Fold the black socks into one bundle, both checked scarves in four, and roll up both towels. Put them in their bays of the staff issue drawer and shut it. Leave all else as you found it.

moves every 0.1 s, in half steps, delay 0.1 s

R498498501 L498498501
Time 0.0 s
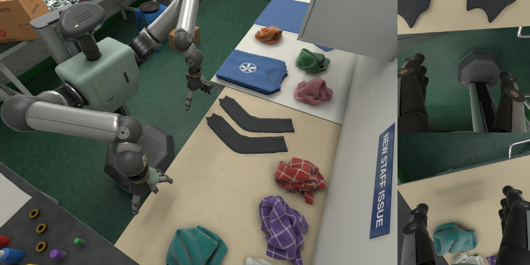C553 R455676316500600500559500581126t500425645i523574647m500574647r477574647e384599341 L490689441500600500441500419126t500576645i523426647m500426647r477426647e486601515

R498496501 L498496501
R498490501e506494501 L498490501e502490496
R497480502e504482499 L498480501e502480496
R497470502e504472499 L497470499e502470496
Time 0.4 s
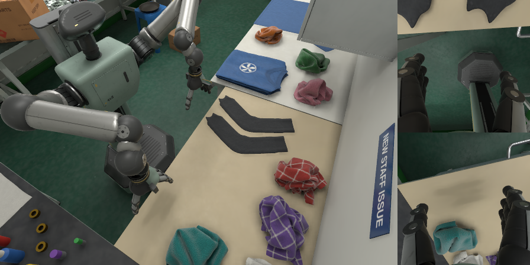C553 R455674316500600500559500581126t500425645i523574647m500574647r477574647e384598342 L490687441500600500441500419126t500576645i523426647m500426647r477426647e486601515

R498462501e504466499 L497462499e502464496
R498454501e506460501 L498454501e501458497
R498448501e508456505 L498446501e499454498
R497446499e506456506 L498446501e498454497
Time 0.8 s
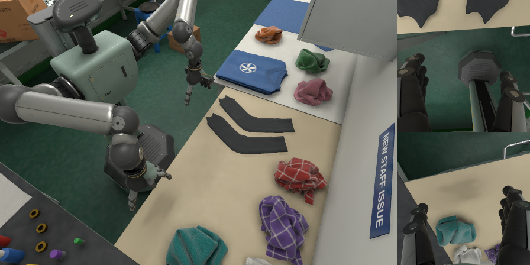C553 R455665316500600500559500581126t500425645i523574647m500574647r477574647e384591342 L490678441500600500441500419126t500576645i523426647m500426647r477426647e486593515

R497452499e507458503 L498452501e499456496
R498458501e506462501 L498458501e502460496
R498458501e506460501 L498458501e502460496
R498458501e506462501 L498458501e502460496
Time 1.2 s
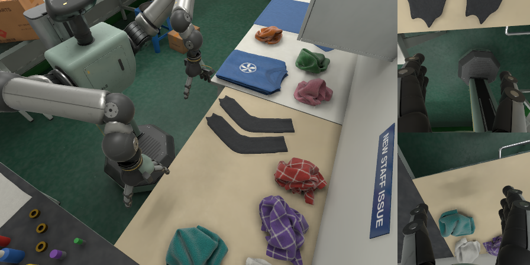C553 R455655316500600500559500581126t500425645i523574647m500574647r477574647e384581342 L490668441500600500441500419126t500576645i523426647m500426647r477426647e485583515

R498454501e506460501 L498454501e499456496
R497458502e506462501 L497458499e501458494
R497458502e506462501 L497458499e502460496
R498458501e506462501 L498458501e502460496
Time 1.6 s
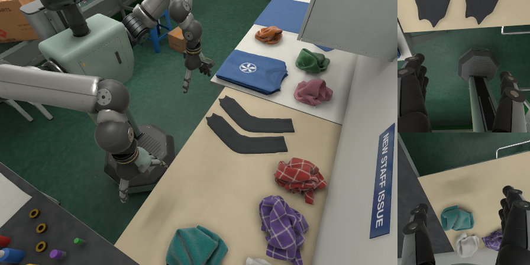C553 R455646316500600500559500581126t500425645i523574647m500574647r477574647e384571342 L490659441500600500441500419126t500576645i523426647m500426647r477426647e485574515

R498456501e506462501 L498458501e501460497
R498460501e506464501 L498460501e502462496
R498458501e506462501 L498456501e502460496
R497458499e506462501 L498458501e501458497
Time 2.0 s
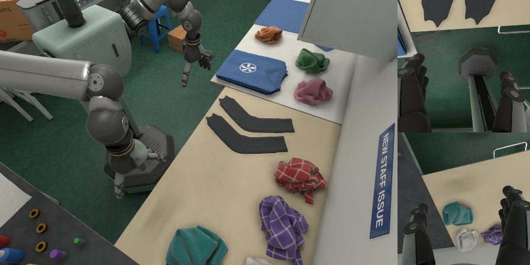C553 R455637316500600500559500581126t500425645i523574647m500574647r477574647e384563342 L490650441500600500441500419126t500576645i523426647m500426647r477426647e485565515

R497460499e504462499 L498462501e502460496
R497458502e506462501 L496458501e502460496
R497460502e506462501 L496458501e502460496
R498458501e506462501 L498458501e502458496
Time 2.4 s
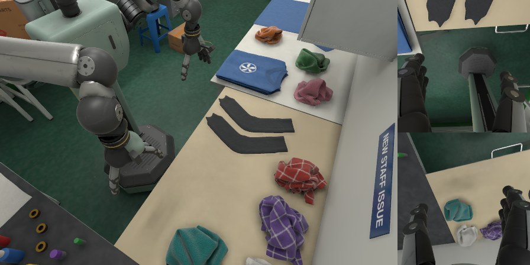C553 R455628316500600500559500581126t500425645i523574647m500574647r477574647e384554342 L490641441500600500441500419126t500576645i523426647m500426647r477426647e485556515

R498458501e507462500 L498458501e502458496
R498456501e506460501 L498456501e502458496
R497458502e506460501 L498456501e502458496
R497462502e504462499 L498462501e502460496
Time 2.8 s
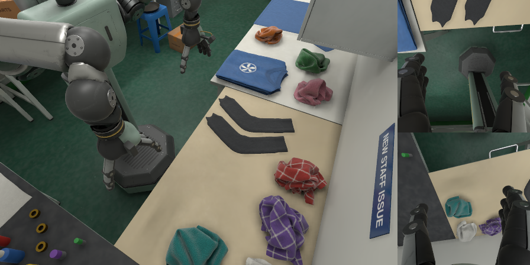C553 R455619316500600500559500581126t500425645i523574647m500574647r477574647e384544342 L490632441500600500441500419126t500576645i523426647m500426647r477426647e485547515

R497470502e504468495 L497470499e506464494
R498480501e505480497 L496480501e504476495
R497490499e506492501 L498490501
hold
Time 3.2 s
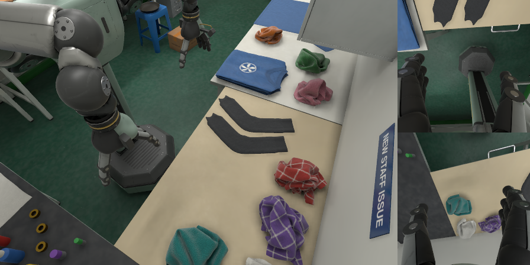C553 R455613316500600500559500581126t500425645i523574647m500574647r477574647e384537341 L490627441500600500441500419126t500576645i523426647m500426647r477426647e486539515

L498496501
hold
hold
hold
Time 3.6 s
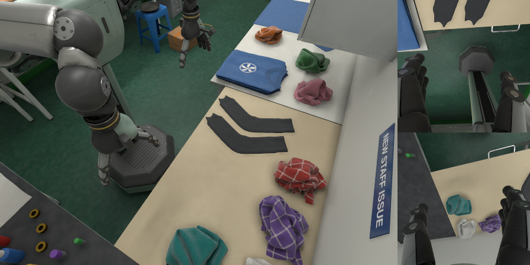C553 R455613316500600500559500581126t500425645i523574647m500574647r477574647e384537342 L490626441500600500441500419126t500576645i523426647m500426647r477426647e486539515

B503501501
B510502503
B519503506
B528505509
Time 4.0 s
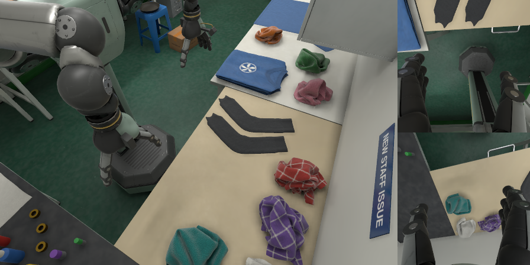C553 R458613315500600500558500581126t500425645i523574647m500574647r477574647e386537341 L492626441500600499441500419126t500576645i523426647m500426647r477426647e487539515

B537507512
B543509513
B546509514
R496494505 B550510516
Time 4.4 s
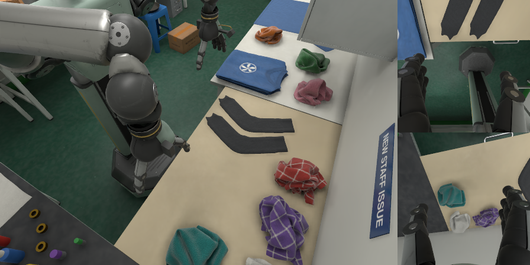C553 R479614311499600501555500583126t500425645i523574647m500574647r477574647e404537335 L509627437500600500444500417126t500576645i523426647m500426647r477426647e499539512

B553510517
B552510517
B550510516
B546509514
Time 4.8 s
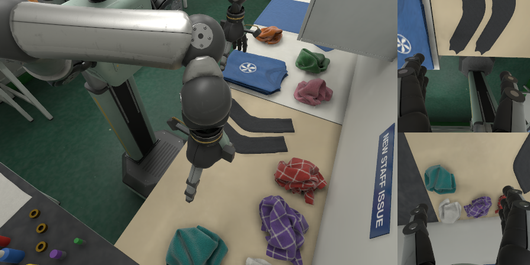C553 R508613307500600501551500586126t500425645i523574647m500574647r477574647e431537327 L531626435500600500449500414126t500576645i523426647m500426647r477426647e517539509

B543508513
B536507512
B529506510
B520504507
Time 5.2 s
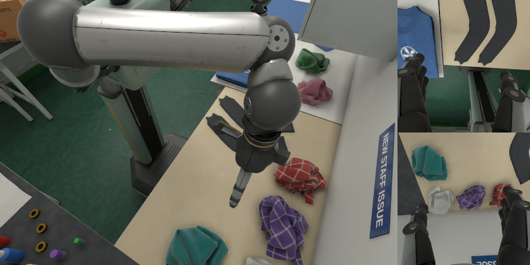C553 R530613305499600500547500588126t500425645i523574647m500574647r477574647e453536322 L548626434500600500452500412126t500576645i523426647m500426647r477426647e532539507

B511502503
hold
hold
hold
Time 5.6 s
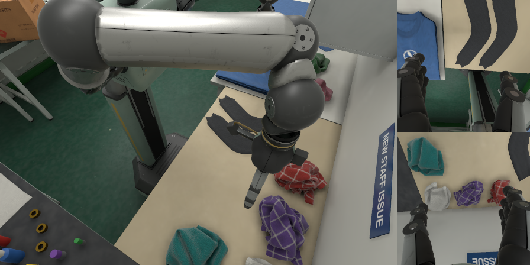C553 R535613305499600500547500588126t500425645i523574647m500574647r477574647e460536321 L551626434500600500453500412126t500576645i523426647m500426647r477426647e537539507

hold
hold
hold
hold
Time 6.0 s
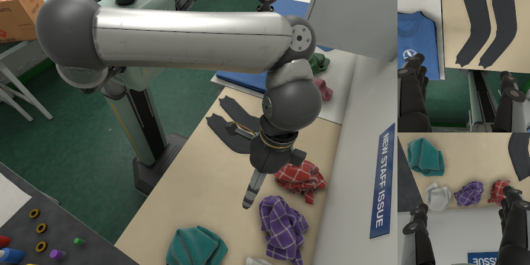C553 R534613305500600500547500588126t500425645i523574647m500574647r477574647e460537321 L551626434500600500453500412126t500576645i523426647m500426647r477426647e537539507

hold
hold
hold
E499506
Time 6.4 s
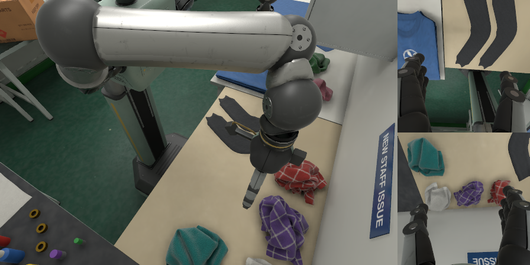C553 R534613305500600500547500588126t500425645i523574647m500574647r477574647e460537321 L551626434500600500453500412126t500576645i523426647m500426647r477426647e537539507

E495526
E491548
E489559
E491548
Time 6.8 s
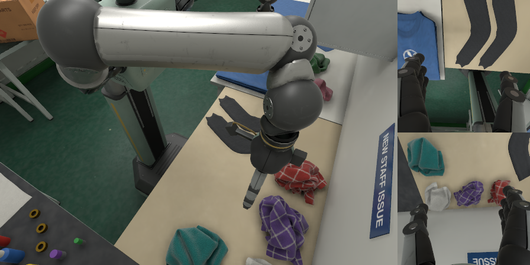C553 R534613305500600500547500588126t500425645i523574647m500574647r477574647e460537321 L551626434500600500453500412126t500576645i523426647m500426647r477426647e537539507

hold
hold
hold
hold
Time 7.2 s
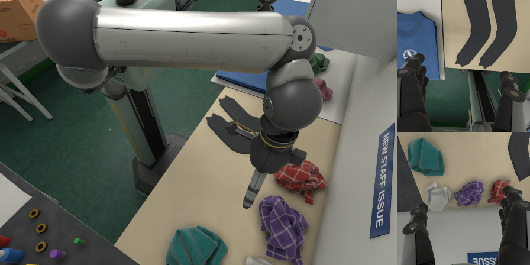C553 R534613305500600500547500588126t500425645i523574647m500574647r477574647e460537321 L551626434500600500453500412126t500576645i523426647m500426647r477426647e537539507

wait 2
R488514542500492500500 L510510484500486500500t500499500i500501500m500501500r500501500
R478530584500484500500t500504500i500496500m500496500r500496500 L521520466500472500500t500496500i500504500m500504500r500504500
R474536597499482498500t500507500i500493500m500493500r500493500 L524524460500468500500t500492500i500508500m500508500r500508500
R475536594499482498500t500510500i500490500m500490500r500490500 L522524461500468500500t500490500i500510500m500510500r500510500
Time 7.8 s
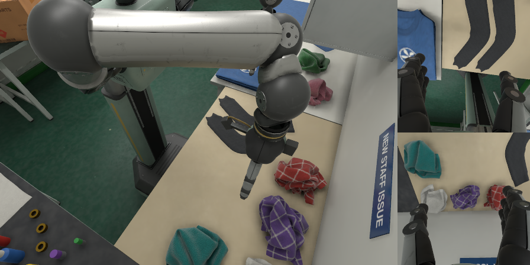C553 R532617314499600500541500591126t500425645i523573647m500573647r477573647e457537319 L554629430500600500462500408126t500574645i523428647m500428647r477428647e539540502

R476536592502482499500t500510500i500490500m500490500r500490500 L522524464499466498500t500489500i500510500m500510500r500510500
R476536592502482499500t500509500i500489500m500489500r500489500e503506496 L523524466499466498500t500491500i500510500m500510500r500510500
R477536589502482499500t500507499i500489499m500489499r500489499 L521526466500468500500t500493500i500510500m500510500r500510500
R478536586500482500500t500506499i500489499m500489499r500489499 L521526466500468500500t500494500i500511500m500511500r500511500
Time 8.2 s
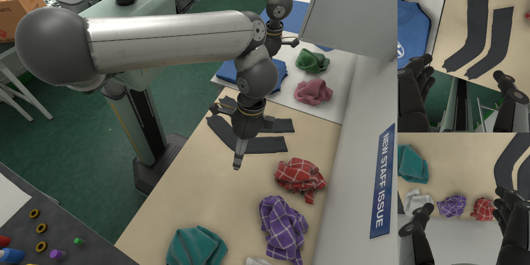C553 R527625334500600500529500596105t500437646i523560647m500560647r477560647e455538316 L559634422500600500486500401105t500562645i523440647m500440647r477440647e544542493

R479536581500482500500t500506500i500490500m500490500r500490500 L521524466499468498500t500494500i500511500m500511500r500511500
R479536581502482499500t500507500i500490500m500490500r500490500 L519526467499468498500t500493500i500511500m500511500r500511500
R478536579502482499500t500508499i500489500m500489500r500489500 L519526467499466498500t500492499i500511500m500511500r500511500
R480534574502482499500t500509500i500488500m500488500r500488500e533508519 L518526470500468500500t500491499i500511500m500511500r500511500
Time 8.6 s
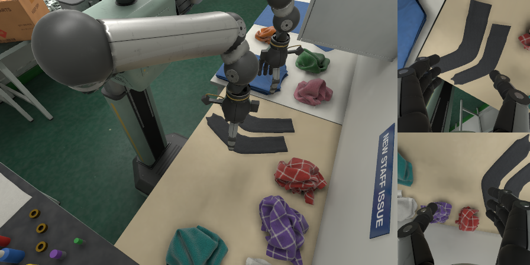C553 R522634352500600500515500599086t500444645i523547647m500547647r477547647e459540317 L564640414500600500511500401085t500556646i523453647m500453647r477453647e547546485

R481536571500482500500t500510500i500488500m500488500r500488500e534506521 L518526470500468500500t500491500i500512500m500512500r500512500
R482536573502482499500t500510500i500488500m500488500r500488500e537510523 L518528470499466498500t500490500i500512500m500512500r500512500
R484536567502482499500t500510500i500488500m500488500r500488500 L516528471501468497500t500490500i500512500m500512500r500512500
R483534563500482500500t500510500i500495500m500495500r500495500 L515528472502468499500t500490500i500505500m500505500r500505500
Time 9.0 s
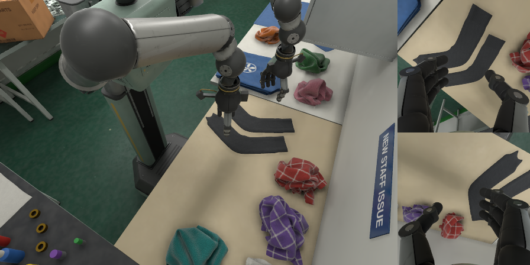C553 R519642368500600500502500600062t500453645i523533647m500533647r477533647e466541321 L569647407500600500536500407062t500547645i523466647m500466647r477466647e550551477

R484536560500482500500t500510500i500495500m500495500r500495500 L515528472500468500500t500490500i500505500m500505500r500505500
R485536558502482499500t500511500 L516528474499468498500t500489500e507522467
R485536558502482499500t500512500 L515528476499466498500t500488500e505520466
R486534555500482500500t500506499i500496500m500496500r500496500 L515528476499466498500t500494499i500504499m500504499r500504499e506526468
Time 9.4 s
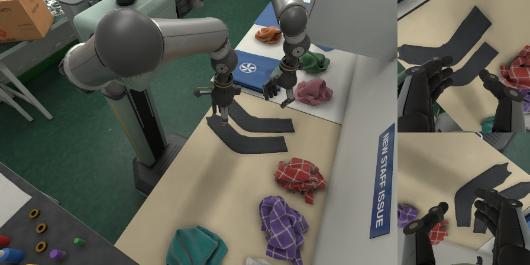C553 R515650381500600500488500599044t500464645i523526646m500526646r477526646e475544327 L572653401500600500557500418044t500535645i523474647m500474647r477474647e552556469

R488534549500482500500t500501500i500499500m500499500r500499500 L514528475500468500500t500499500i500501500m500501500r500501500
R488534547500482500500t500502500 L512528476500468500500t500498500
R489536544502482499500t500505499i500499500m500499500r500499500 L510530477499468498500t500497500i500499500m500499500r500499500
R490536541502482499500t500512497i500495499m500495499r500495499 L511530478499468498500
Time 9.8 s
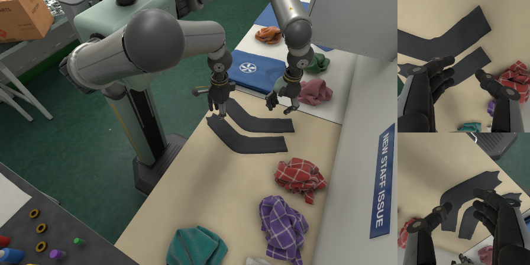C553 R513658392499600500475500597036t500470645i523524646m500524646r477524646e483548335 L576660396500600500576501435036t500530645i523476647m500476647r477476647e553561462

R490534537500482500500t500502500i500501500m500501500r500501500 L511530478500468500500
R493534533499482498500 L509530479500468500500
R492536531499482498500 L508530480499466498500
R494534528500484500500e523518531 L509528482499468498500
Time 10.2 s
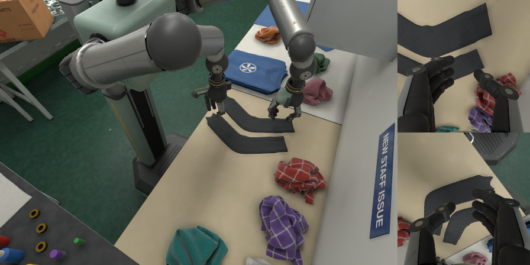C553 R512666401500600500461500592030t500476644i523523646m500523646r477523646e489553342 L579667391499600500590501456034t500527645i523475647m500475647r477475647e554568456

R495534525500488500500 L509530482500476500500
R494534523500492500500 L507532483500482500500
R494536523502492499500 L507534483499484498500
R495534521502492499500 L508532485499486498500
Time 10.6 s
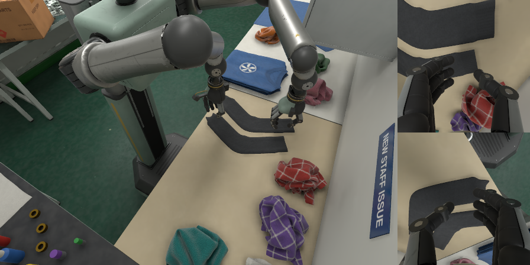C553 R511674407500600499453500588033t500474645i523525646m500525646r477525646e494558349 L581674387499600500597501474034t500527645i523475647m500475647r477475647e554575451

R496534518500492500500 L506532486500486500500
R494534519500492500500 L504532486500484500500
R495534516499494498500 L505534488501484497500
R498534513499494498500 L504536486501484497500
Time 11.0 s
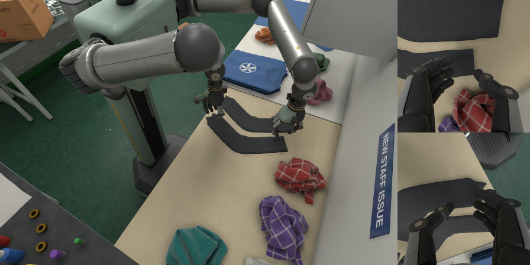C553 R510682411500600500447500585033t500474645i523525646m500525646r477525646e498564353 L583682383499600500599501485034t500527645i523475647m500475647r477475647e554581446

R497534511500492500500 L502536487500484500500
R497530508500492500500e508518511 L502532490500486500500
R497518504e505510509 L502518495
Re502506499 L499504498499498498500
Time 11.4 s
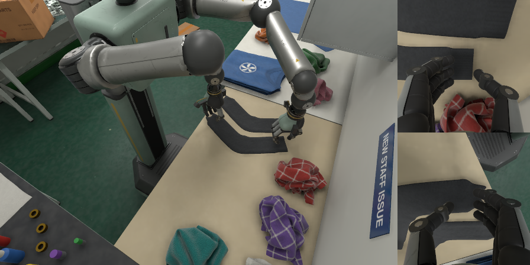C553 R510690413500600500443500582033t500474645i523525646m500525646r477525646e500569357 L584690381500600500600500497034t500527645i523475647m500475647r477475647e552588442

hold
hold
R499500498 L497498499500500500500
hold
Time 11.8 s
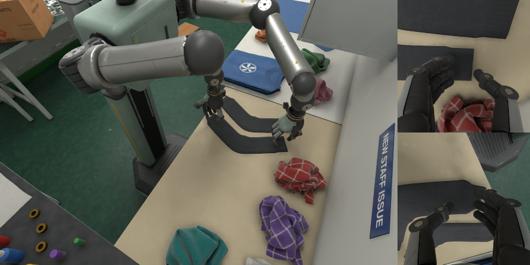C553 R510690413500600500443500582033t500474645i523525646m500525646r477525646e501570358 L584690380500600500600500498034t500527645i523475647m500475647r477475647e552588441

R496504497 L494504501
R492514497 L488514499
R489520497 L485520497
R491520496 L487520498
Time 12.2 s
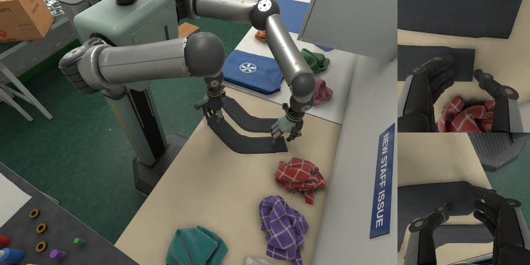C553 R510692413500600500443500582033t500474645i523525646m500525646r477525646e501571358 L584692380500600500600500498034t500527645i523475647m500475647r477475647e552589441

R494516497e503528489 L492514497
R496510497e502530483 L496510500
R497508499e502522490 L496508500
R498508501 L498506501
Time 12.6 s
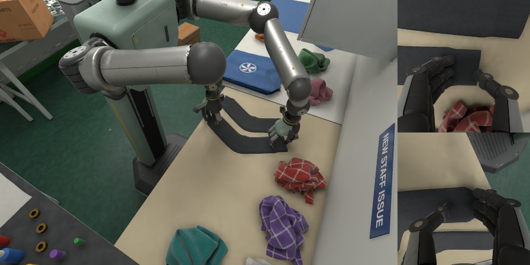C553 R508696412500600500442500582033t500474645i523525646m500525646r477525646e502576356 L582696380500600500600500498034t500527645i523475647m500475647r477475647e552592440

R496506500 L498504501
R497502499 L496504502
hold
hold
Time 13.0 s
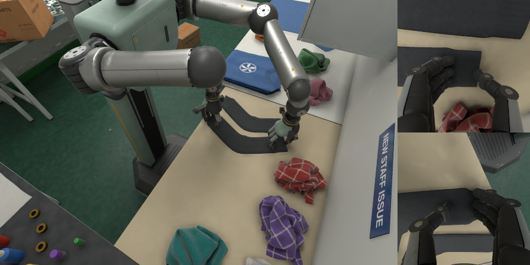C553 R508697412500600500443500582033t500474645i523525646m500525646r477525646e502578356 L582697380500600500600500498034t500527645i523475646m500475646r477475646e552592440

R498500501
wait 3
R497502499e500510491
R499504498e500518487
R499504498t500499500e500522487 Lr500499501
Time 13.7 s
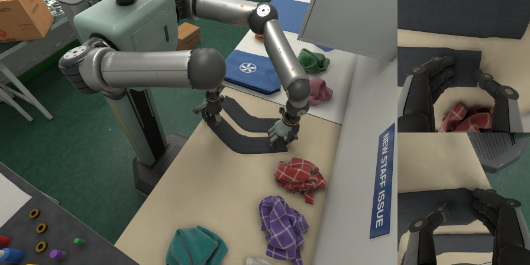C553 R508698412500600500442500582033t500474645i523525646m500524646r477524646e502578355 L582697380500600500600500498034t500527645i523475646m500475646r477475646e552592440

R499506498e500522487 Lm500499501
Rm500501501r500501501
Li500499501
Lm500499500
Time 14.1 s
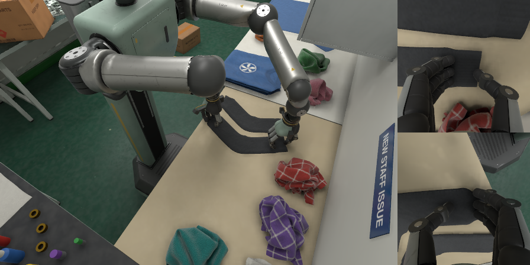C553 R508698412500600500442500582033t500474645i523525646m500525646r477525647e502581353 L582697380500600500600500498034t500527645i523475647m500475647r477475647e552592440

Rm500501501 Li500499500
hold
Rt500502500i500498500m500499500r500499500 Li500501500m500501500r500501500
Rt500504500m500498500r500498500 Lt500496499i500503500m500502500r500503500
R501506497t500510497i500495499m500495499r500494499 L494504501t500490497i500506499m500505499r500506499
R500506496t500518493i500491497m500490497r500489497 Lt500482494i500510497m500509497r500509497
R500504496t500523491i500488497m500487497r500487496 L496504502t500477491i500513496m500512496r500513496
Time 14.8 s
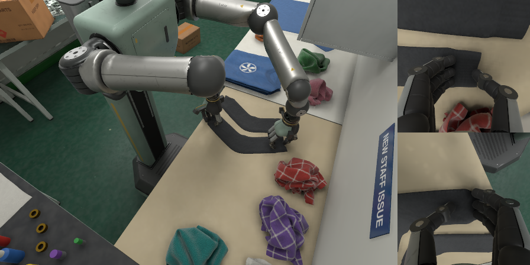C553 R509698412500600500442500582026t500478644i523521646m500522646r477522646e502581353 L581697380500600500600500498026t500522644i523478646m500478646r477478646e552593440

R500504496i500490497m500489497r500489497 L496502502i500511497m500511497r500511497
R501502497t500512495i500492498m500491498r500492498 L494498501t500487495i500509498m500509498r500509498
R499500498t500506499i500494499m500494499r500494499 Lt500494499
R499498498m500494500r500496500 L494498501i500504500m500507499r500504500
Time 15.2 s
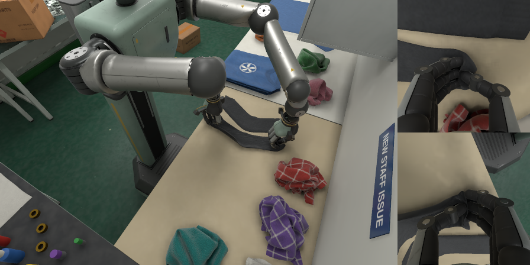C553 R509698412500600500442500582000t500496637i523510643m500513643r477509643e502582353 L581697380500600500600500498000t500504637i523491643m500487644r477490643e552593441

R500500496t500504500 Lt500497500m500507499
Rt500507498i500497500m500492498r500497500 L496500500t500494498i500504500m500509498r500504500
Ri500497500r500497500 L494500501t500494498
R500502496t500509496i500496499m500490497r500496499 L493500499t500491496i500505499m500511497r500505499
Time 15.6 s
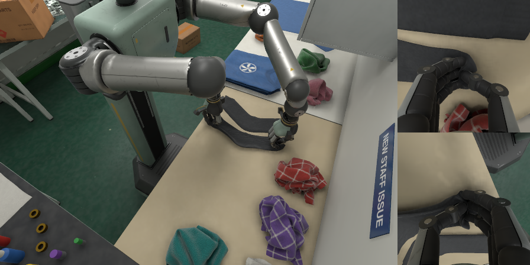C553 R509698411500600500442500582000t500496639i523506643m500513645r477506643e502582352 L581697380500600500600500498000t500504639i523494643m500487645r477494643e552592441

Rt500509496i500496499m500489497r500496499
R500502496t500510495i500496499m500488497r500496499 L494500501t500490495i500504498m500512496r500504499
R502502495t500510495m500487497 Lt500489495i500504499m500513496
Rt500510495m500486496r500497500 L496500500
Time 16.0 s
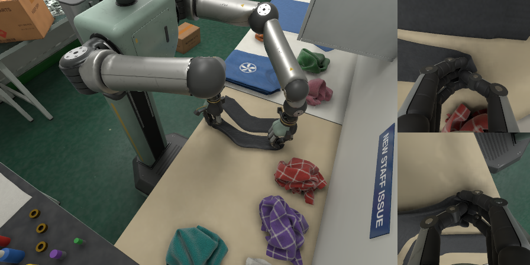C553 R510698411500600500442500582000t500497639i523502642m500514645r477502642e501581352 L580697380500600500600500498000t500503639i523497642m500487646r477498642e552592441

Rt500510495i500498500 Lr500502500
Rt500510495m500485495r500497499 L496502500t500488494i500503499m500515495r500502500
Rt500511494i500498500 Li500503499r500502500
Rm500484495r500497499
Ri500498500 Lt500487493i500503499r500502499
Li500504499m500516494
Rt500511494m500483495
Rr500498499
hold
